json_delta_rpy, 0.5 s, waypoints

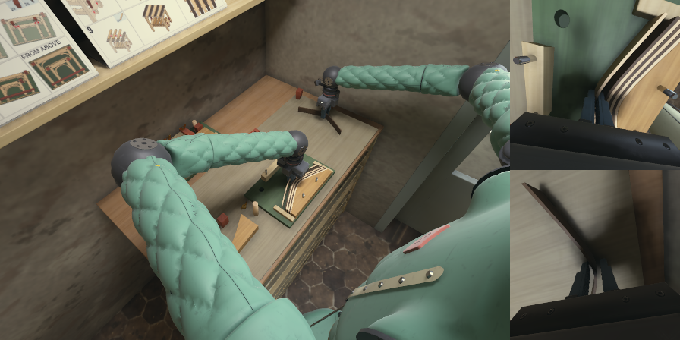R 752 -648 32, 0 0 -100, 7 -100 0, 20. L 586 -242 51, 0 0 -100, -99 -15 0, 4. Base. Camera 199 224 914, 48 -36 -80, -66 -75 -5

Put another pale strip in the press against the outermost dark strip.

{"right": {"position": {"x": 0.3, "y": -0.2, "z": 0.0}, "grip": 0.00}, "left": {"position": {"x": 4.7, "y": 0.6, "z": -0.7}, "rotation": {"roll": 0.0, "pitch": 0.1, "yaw": 0.0}, "grip": 0.13}}
